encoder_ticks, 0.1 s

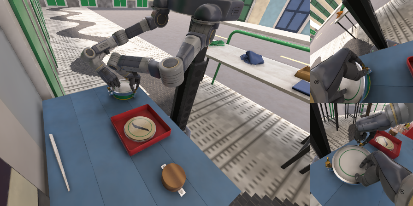R joints 13 65 -76 45 102 -94 -76, 464 -47 66, -32 -13 -94, -39 92 0, 12, tips 19 27 123, 16 65 123, 6 44 73, -10 40 64, -22 39 59. L joints 25 72 -96 79 110 -88 -102, 375 55 80, 0 0 -100, 90 43 0, 4, tips 16 -33 124, 15 -61 125, 7 -44 67, -10 -41 60, -21 -41 54. Torso joints 649. Base. Camera 639 748 577, -40 -66 -64, -88 47 7
2194,2788,1185,2563,3212,975,1180,12,19,27,123,16,65,123,6,44,73,-10,40,64,-22,39,59,2330,2867,957,2941,3298,1051,884,4,16,-33,124,15,-61,125,7,-44,67,-10,-41,60,-21,-41,54,649,0,0,2048

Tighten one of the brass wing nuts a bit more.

2193,2780,1180,2555,3206,981,1172,23,15,20,124,16,73,125,6,44,72,-10,40,65,-21,39,59,2280,2882,947,2905,3305,999,794,3,13,-33,124,15,-60,124,7,-43,69,-10,-41,61,-21,-40,56,649,0,0,2048
